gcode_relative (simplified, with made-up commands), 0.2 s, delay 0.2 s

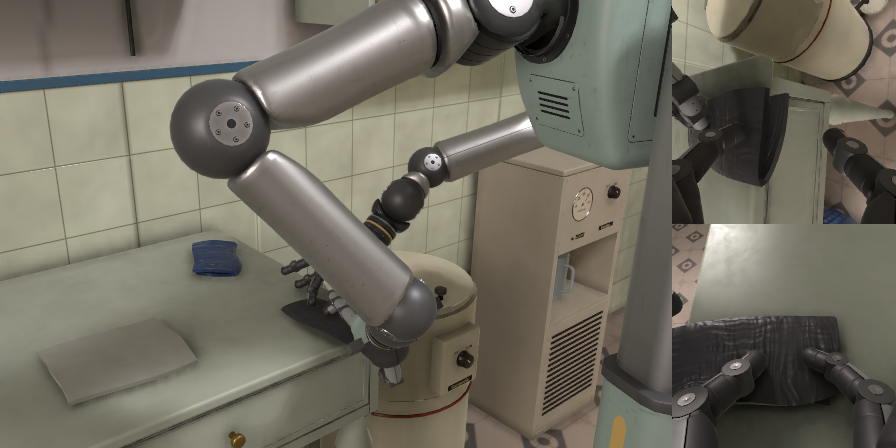R 332 346 873, -21 74 -64, 96 28 1, 28, tips 0 -23 145, 23 103 129, 0 22 146, -23 103 129. L 197 311 850, 73 -21 -65, -68 -19 -71, 62, tips 0 41 145, 23 -102 129, 0 -38 146, -23 -101 130. Camera -634 701 1393, 87 -34 -34, -37 -93 0

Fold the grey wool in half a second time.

T1 G91 G1 X0.0 Y0.0 Z0.0 A0.0 B0.0 C0.0 S28.7
T2 G91 G1 X12.6 Y4.2 Z-1.9 A0.0 B0.0 C0.0 S62.1
